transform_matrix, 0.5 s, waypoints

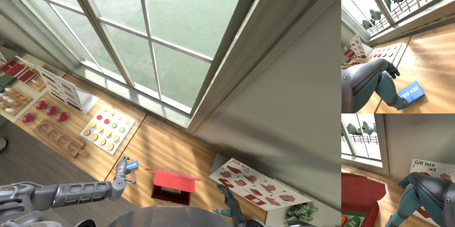R 12 -253 221, 18 51 -84, 94 -34 0, 96, tips 15 -12 123, 24 106 124, 6 106 125, -10 41 66. L 165 301 77, -1 1 -100, -94 -34 0, 68, tips 15 -5 124, 24 -88 125, 6 -88 125, -10 -40 66. Base. Head 0 69. Camera 216 0 964, 36 0 -93, 0 -100 0
right matrix: 0.290 0.940 0.181 0.012 0.792 -0.342 0.506 -0.253 0.537 -0.004 -0.843 0.221; gripper: 0.096; thumb: 0.015 -0.012 0.123; index: 0.024 0.106 0.124; middle: 0.006 0.106 0.125; ring: -0.010 0.041 0.066
left matrix: 0.336 -0.942 -0.007 0.165 -0.942 -0.336 0.006 0.301 -0.008 0.005 -1.000 0.077; gripper: 0.068; thumb: 0.015 -0.005 0.124; index: 0.024 -0.088 0.125; middle: 0.006 -0.088 0.125; ring: -0.010 -0.040 0.066
base: 0.000 0.000 0.000
head: 0.000 1.199

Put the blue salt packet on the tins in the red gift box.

right matrix: 0.290 0.940 0.181 0.012 0.792 -0.342 0.506 -0.253 0.538 -0.004 -0.843 0.221; ring: -0.010 0.041 0.065
left matrix: 0.283 -0.959 -0.008 0.160 -0.959 -0.283 0.007 0.301 -0.008 0.005 -1.000 0.034; gripper: 0.070; index: 0.024 -0.089 0.125; middle: 0.006 -0.090 0.125
head: 0.000 1.198
